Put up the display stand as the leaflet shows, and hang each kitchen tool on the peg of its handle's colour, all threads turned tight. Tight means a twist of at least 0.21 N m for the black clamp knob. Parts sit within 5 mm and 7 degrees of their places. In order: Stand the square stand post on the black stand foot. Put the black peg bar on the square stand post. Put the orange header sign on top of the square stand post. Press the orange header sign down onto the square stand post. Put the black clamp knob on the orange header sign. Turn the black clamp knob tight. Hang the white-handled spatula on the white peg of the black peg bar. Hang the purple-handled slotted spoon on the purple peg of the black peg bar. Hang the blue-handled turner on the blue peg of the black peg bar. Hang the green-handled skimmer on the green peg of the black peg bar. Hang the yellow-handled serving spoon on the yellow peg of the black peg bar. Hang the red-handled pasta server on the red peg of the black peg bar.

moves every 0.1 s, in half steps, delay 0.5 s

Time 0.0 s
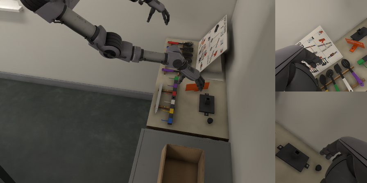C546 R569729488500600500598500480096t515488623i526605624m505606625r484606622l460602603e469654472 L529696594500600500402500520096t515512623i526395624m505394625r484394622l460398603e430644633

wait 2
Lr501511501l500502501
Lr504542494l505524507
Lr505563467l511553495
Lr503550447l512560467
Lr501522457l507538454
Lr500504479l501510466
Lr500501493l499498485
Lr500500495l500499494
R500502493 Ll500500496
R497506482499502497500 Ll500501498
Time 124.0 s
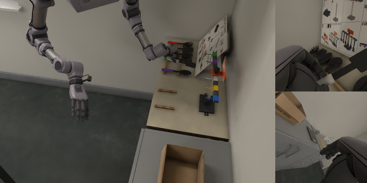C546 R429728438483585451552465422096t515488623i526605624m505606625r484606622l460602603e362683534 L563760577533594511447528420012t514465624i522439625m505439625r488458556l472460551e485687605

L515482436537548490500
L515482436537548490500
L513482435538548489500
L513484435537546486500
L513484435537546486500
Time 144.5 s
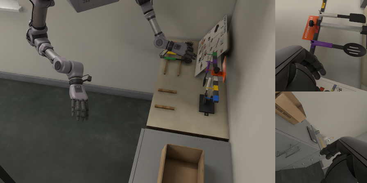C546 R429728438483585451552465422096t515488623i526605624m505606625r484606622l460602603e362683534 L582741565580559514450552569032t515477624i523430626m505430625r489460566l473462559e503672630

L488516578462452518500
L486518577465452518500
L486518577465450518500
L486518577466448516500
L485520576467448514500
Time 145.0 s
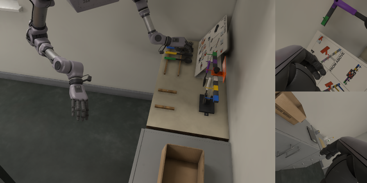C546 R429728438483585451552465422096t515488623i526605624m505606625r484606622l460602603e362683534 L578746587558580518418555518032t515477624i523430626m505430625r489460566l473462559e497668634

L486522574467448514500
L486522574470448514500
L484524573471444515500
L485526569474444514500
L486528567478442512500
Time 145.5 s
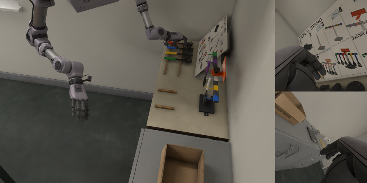C546 R429728438483585451552465422096t515488623i526605624m505606625r484606622l460602603e362683534 L572752608536593511416537460032t515477624i523430626m505430625r489460566l473462559e497662640

L487528565481442511500
L487526554485448509500
L490522546488454507500
L492514531492468505500
L496508517496482502500
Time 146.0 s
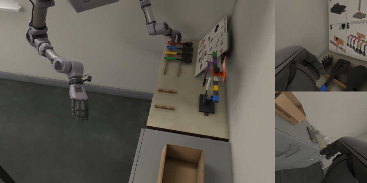C546 R429728438483585451552465422096t515488623i526605624m505606625r484606622l460602603e362683534 L567759628522598500447512416032t515477624i523430626m505430625r489460566l473462559e503656644

L498504506499492502500
hold
hold
hold
L503510499
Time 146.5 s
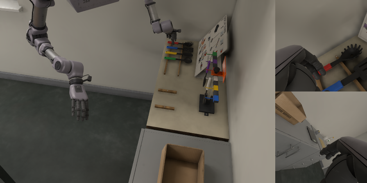C546 R429728438483585451552465422096t515488623i526605624m505606625r484606622l460602603e362683534 L564764638517598496479500402032t515477624i523430626m505430625r489460566l473462559e508655644

L506522499503500499500
L507536497
L509546496501502498500
L508546498
L504536498t500499500i500502500m500502500
L504524498t501497500
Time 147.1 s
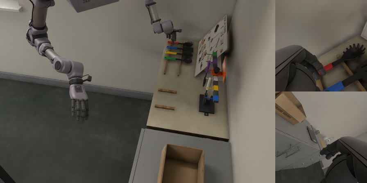C546 R429728438483585451552465422096t515488623i526605624m505606625r484606622l460602603e362683534 L565766639517599497480500402032t515477624i523430626m505430625r489460566l473462559e507658642

L503514499t501487497i499507498m500506498r500500498l500500499
L502506501t500499500i500501500m500501500r500500499l500501500
Lr500500501
Lr500500501l500500501
Lt500501501i500501500m500501500
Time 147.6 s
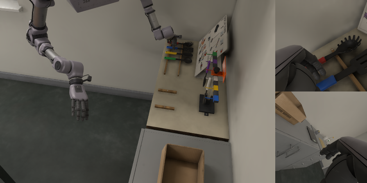C546 R429728438483585451552465422096t515488623i526605624m505606625r484606622l460602603e362683534 L567777638517598497479501402030t515476624i522431626m505431625r489460566l473462559e505668634

Lt500496501i500505500m500505500
hold
Lt500495500i500505500m500505500
Lt500494500i499505500m500505500
Lt500494500i499506500m500505500
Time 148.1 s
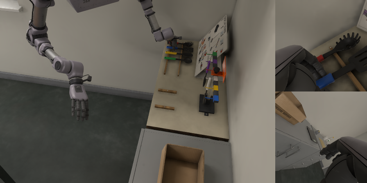C546 R429728438483585451552465422096t515488623i526605624m505606625r484606622l460602603e362683534 L567778638518598498480501402026t515474624i522433625m505433625r489460566l473463560e505669633

Lt501493498i500504499m500503499
Lt503477491i499511496m500509495r500500498l500500498
Lt505463482i499518492m500516491r500500497
Lt505460479i498521491m500518490r500500497l500500497
Lt505460479i498523490m500520489r500500497
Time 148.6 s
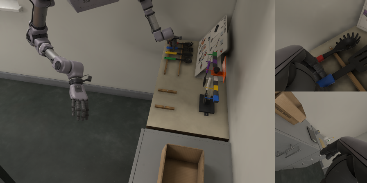C546 R429728438483585451552465422096t515488623i526605624m505606625r484606622l460602603e362683534 L567778638518598498480501402015t515469625i522439626m505439626r489460566l473462560e505668633

Lr500500497l500500498
Lr500500497l500500498
Lt507461479i498522490r500500497l500500498
hold
Lr500499497l500499498
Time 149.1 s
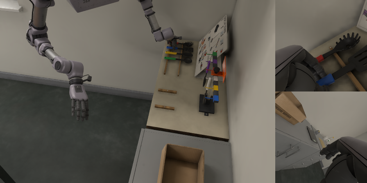C546 R429728438483585451552465422096t515488623i526605624m505606625r484606622l460602603e362683534 L567778638518598498479501402012t514466624i522440626m505440625r489460563l473462557e505668633

L500494500
L500486500
L504470498501502498500r500499499l500499498
L506456490502506497500
L512444474503514495500
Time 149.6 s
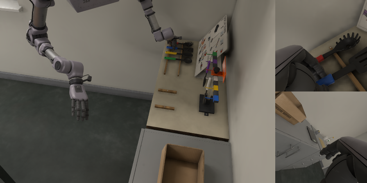C546 R429728438483585451552465422096t515488623i526605624m505606625r484606622l460602603e362683534 L567778638518598498480501402012t514466624i522440626m505440625r488460558l473462554e505669633

L518438457504522490500
L522436436504534486500
L524438418508542484500
L519446408511546483500
L515452398512550484500
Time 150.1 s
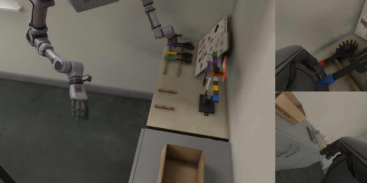C546 R429728438483585451552465422096t515488623i526605624m505606625r484606622l460602603e362683534 L568769635520598498474503403011t514466624i522440626m505440625r488458556l472461552e506662639

L509464397518552487500
L506472390522554488500
L502478382525554487500
L501482387526550488500
L499484386529550488500
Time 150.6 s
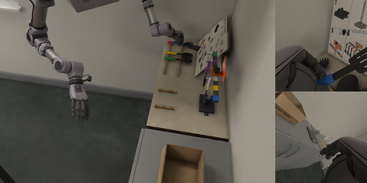C546 R429728438483585451552465422096t515488623i526605624m505606625r484606622l460602603e362683534 L574752613532595496441517421011t514466624i522440626m505440625r488458556l472461551e503660641

L498488385530548486500
L497490382533548486500
L497490382535546487500
L496492384534544484500
L495494385535544482500
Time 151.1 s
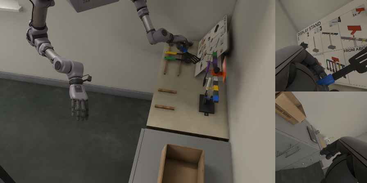C546 R429728438483585451552465422096t515488623i526605624m505606625r484606622l460602603e362683534 L576746583541591502415539464011t514466624i522440626m505440625r488458556l472461551e494672630

L493494384537544483500
L493492384537542483500t508461479r500499499l500499499
L493494384538542482500
L492494383537540479500
L491494385538540477500
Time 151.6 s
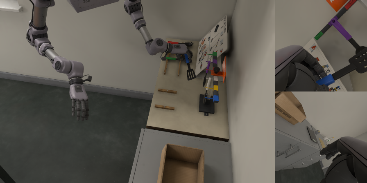C546 R429728438483585450552465422096t515488623i526605624m505606625r484606622l460602603e362683534 L576742551557581511418555517011t514466624i522440626m505440625r488458556l472461551e489683613

L491496388537540476500
L492498386537540476500
L493498389537538476500
L495498385538538474500
L497498389536536473500
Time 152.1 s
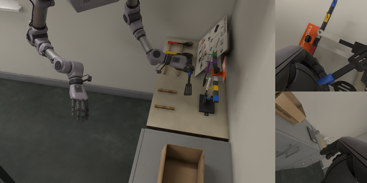C546 R429728438483585450552465422096t515488623i526605624m505606625r484606622l460602603e362683534 L574739520576564514444553564011t515466624i522440626m505440625r488457555l472460551e489690595

L501498391533536474500
L505498392535536475500
L508500403531530477500
L510500414526526481500
L509498430523522486500
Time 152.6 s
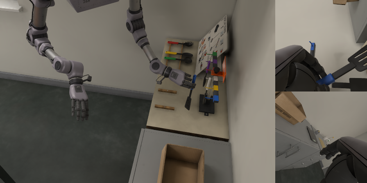C546 R429728438483585451552465422096t515488623i526605624m505606625r484606622l460602603e362683534 L573737489592539503483534593011t515466624i522440626m505440625r488457555l472460551e496693578

L509498449518516490500
L506500468510510495500
L502500482505506496500t506462480i498523489
hold
hold
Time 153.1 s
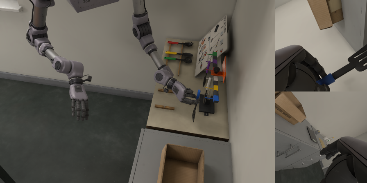C546 R429728438483585450552465422096t515488623i526605624m505606625r484606622l460602603e362683534 L576735463597520486513507599011t515466624i522440626m505440625r488457555l472460551e506692562

hold
hold
L503500499502502501500
L504500500504504500500
L506498502506506499500
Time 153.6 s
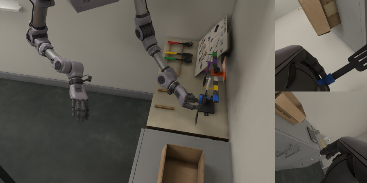C546 R429728438483585451552465422096t515488623i526605624m505606625r484606622l460602603e362683534 L576735458597517482518501598011t515466624i522440625m505440625r488457555l472460551e508691559

L507498500506506499500
L510498499504506500500
L514498497
L517498496
L517500496
L518502497
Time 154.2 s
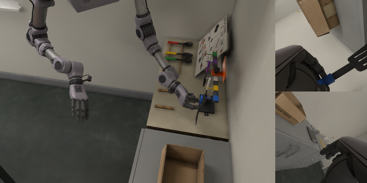C546 R429728438483585451552465422096t515488623i526605624m505606625r484606622l460602603e362683534 L577735458596518479522498598011t515466624i522440625m505440625r488457555l472460551e510691560

L519502496
L519502496
L519502496
L517500496
L511500498
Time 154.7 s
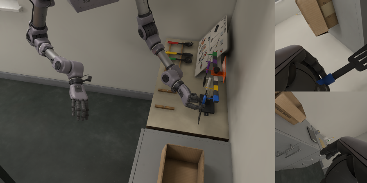C546 R429728438483585451552465422096t515488623i526605624m505606625r484606622l460602603e362683534 L581735457596518477524497597011t515466624i522440625m505440625r488457555l472460551e514690559

hold
hold
L500500500
hold
hold
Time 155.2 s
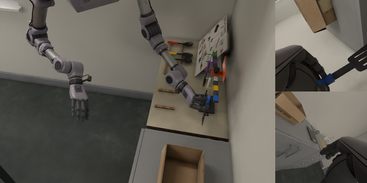C546 R429728438483585451552465422096t515488623i526605624m505606625r484606622l460602603e362683534 L586735456596518477524497597011t515466624i522440625m505440625r488457555l472460551e517689557

L500500500t505462480
L498502499t503470487i499518493m500515493
Lt501489497i500506498m500505498
Lt501500500i500499500m500500499
Lt501500500m500499500
Lt501500500i500499500
Lt500500499m500499500
Lt500502500i500497500m500497500
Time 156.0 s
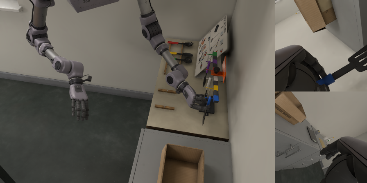C546 R429728438483585451552465422096t515488623i526605624m505606625r484606622l460602603e362683534 L586736456596518477524497597012t515467624i522440625m505440625r488457555l472460551e517689557

Lt500506499i501494499m500493499r500501503l500501502
Lm500495500r500503506l501502505
Lt500503500i500498500m500498500r500503507l501502506
Lt500502500i500499500m500499500r500502506l500502505
L494500501t500502500i500498500m500498500r500500505l500501504
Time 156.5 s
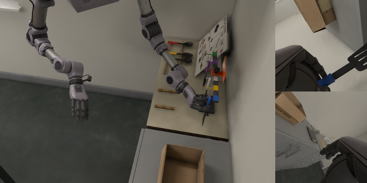C546 R429728438483585451552465422096t515488623i526605624m505606625r484606622l460602603e362683534 L586736456596518477524497597017t515469624i522437626m505438625r488457555l472460551e517689557

L488498504i500498500
L474496507
L464494512
L461496525493494503500l500500501
L462498540486488507500
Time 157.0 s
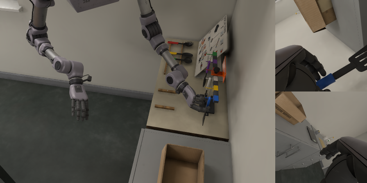C546 R429728438483585451552465422096t515488623i526605624m505606625r484606622l460602603e362683534 L586736456596518477524497597028t515475624i522432625m505432625r489460563l473463557e517689557

L472506558477480514500
L482512576469472518500i500499500m500499500
L489514588463464521500
L493514593460462522500
L494516598460460522500
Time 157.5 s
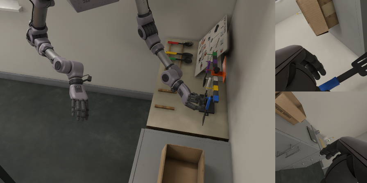C546 R429728438483585451552465422096t515488623i526605624m505606625r484606622l460602603e362683534 L578735460596520480521500598031t515476624i523430625m505431625r489460566l473463559e508692564

L494514598460458522500
L493516596460456522500
L493516596460454522500
L493514596461456520500
L493514596462454518500
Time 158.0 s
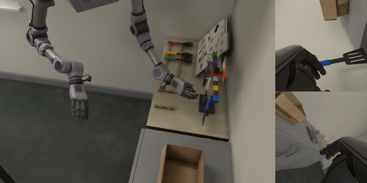C546 R429728438483585451552465422096t515488623i526605624m505606625r484606622l460602603e362683534 L574738484594535499489533594032t515476624i523429625m505430625r489460566l473463560e497693576

L493516593463454517500
L494516591463454517500
L493516596463454517500
L495516597463454514500
L493518596464452512500
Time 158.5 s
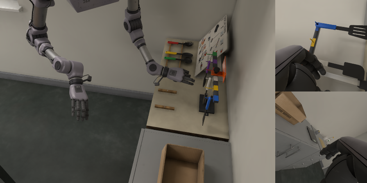C546 R429728438483585451552465422096t515488623i526605624m505606625r484606622l460602603e362683534 L571743511580557518446557562032t515476624i523429625m505430625r489460566l473463560e488692584

L493518596463450514500
L493518596464452512500
L493518596465452511500
L492520597465450511500
L492520594466450512500
